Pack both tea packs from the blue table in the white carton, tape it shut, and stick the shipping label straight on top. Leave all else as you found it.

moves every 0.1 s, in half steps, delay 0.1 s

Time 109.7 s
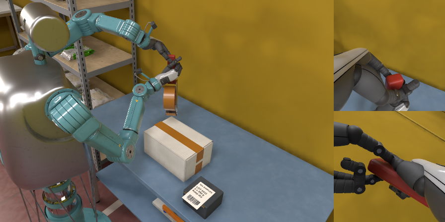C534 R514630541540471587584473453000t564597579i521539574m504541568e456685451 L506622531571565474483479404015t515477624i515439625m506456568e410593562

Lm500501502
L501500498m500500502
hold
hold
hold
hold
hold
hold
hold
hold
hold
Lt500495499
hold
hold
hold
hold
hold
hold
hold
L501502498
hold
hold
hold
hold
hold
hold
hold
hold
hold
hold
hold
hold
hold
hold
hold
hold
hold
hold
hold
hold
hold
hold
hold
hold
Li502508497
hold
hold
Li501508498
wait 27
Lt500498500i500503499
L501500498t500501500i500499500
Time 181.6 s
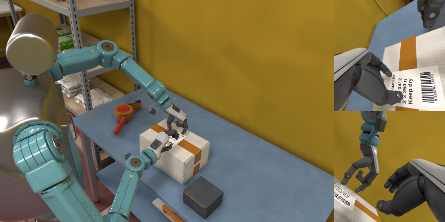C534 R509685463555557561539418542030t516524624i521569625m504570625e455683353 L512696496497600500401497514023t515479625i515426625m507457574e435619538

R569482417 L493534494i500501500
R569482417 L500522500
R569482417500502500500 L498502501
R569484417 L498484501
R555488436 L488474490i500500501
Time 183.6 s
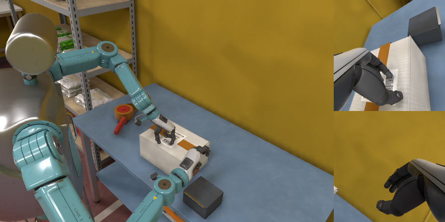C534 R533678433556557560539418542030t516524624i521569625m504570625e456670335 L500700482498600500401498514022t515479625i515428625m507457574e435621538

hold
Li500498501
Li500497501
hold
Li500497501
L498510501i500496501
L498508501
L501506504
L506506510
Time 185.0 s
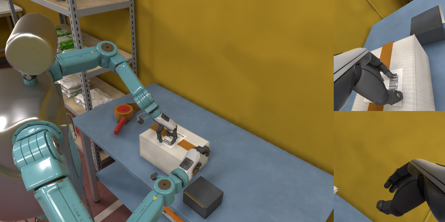C534 R533678433556557560539418542030t516524624i521569625m504570625e456670335 L502700484498600500401498514022t515479625i516428626m507457574e435621538

hold
Li499495501
L504506507
L517508521
L530508535
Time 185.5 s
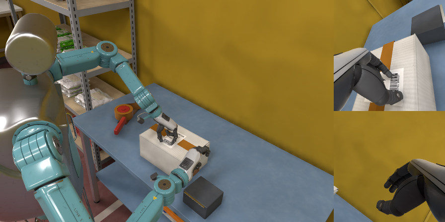C534 R533678433556557560539418542030t516524624i521569625m504570625e456670335 L503699485498600500401498514023t515479625i515427626m507457574e434621538

L536508543
L539508546i499496500
L539508546e509500490
L536508543
L525508530i500497500
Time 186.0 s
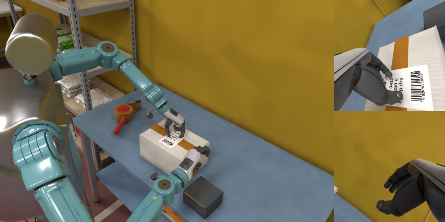C534 R533678433556557560539418542030t516524624i521569625m504570625e456670335 L512700495498600500401498514023t515479625i515426626m507457574e435621537

hold
hold
Li499497500
hold
L496486505t500506500i499491500
L493448509t500511500i499484500
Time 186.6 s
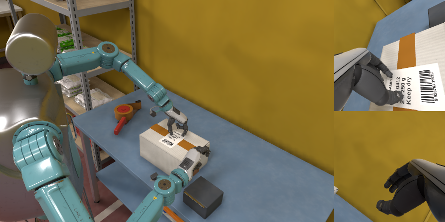C534 R533678433556557560539418542030t516524624i521569625m504570625e457670335 L515700498498600500401498514023t515479625i515426625m507457574e436621537

L477426514t500516500i500484500
L447440527i500492500e454450545
L423462539i501498500
L414474547
L412478546
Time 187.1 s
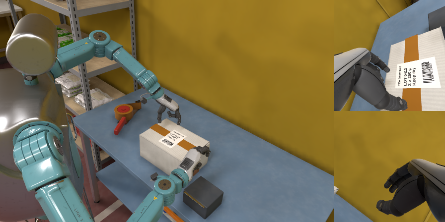C534 R533678433556557560539418542030t516524624i521569625m504570625e457670335 L503686504498600500401498514047t515496625i515410625m507457574e426611546

L412480546i500501500
L412480546
L412480546e409490543
L412480546e403492535
L412480546
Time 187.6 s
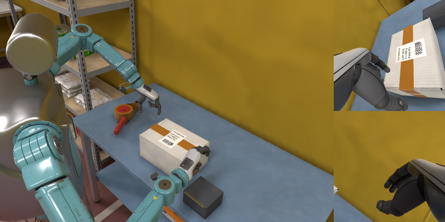C534 R533678433556557560539418542030t516524624i521569625m504570625e457670335 L480681516498600500401498514048t515496625i515411625m507457574e404608560

L432486537
L466494519
hold
L501500498
hold
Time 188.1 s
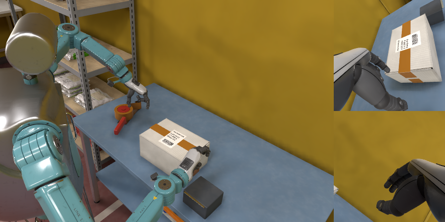C534 R533678433556557560539418542030t516524624i521569625m504570625e456670335 L469678522497600500401497514047t515496625i515411625m507457574e387609564

hold
hold
hold
hold
hold
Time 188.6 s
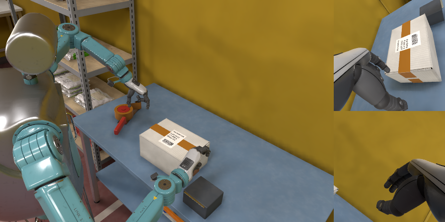C534 R533678433556557560539418542030t516524624i521569625m504570625e456670335 L469678522497600500401497514047t515496625i515411625m507457574e388609564

hold
hold
hold
hold
hold
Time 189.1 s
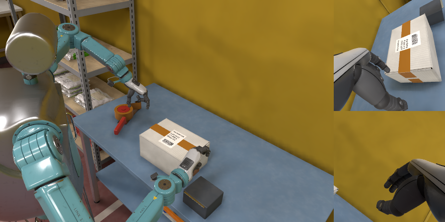C534 R533678433556557560539418542030t516524624i521569625m504570625e456670335 L469678522497600500401497514047t515496625i515411625m507457574e388609564

done
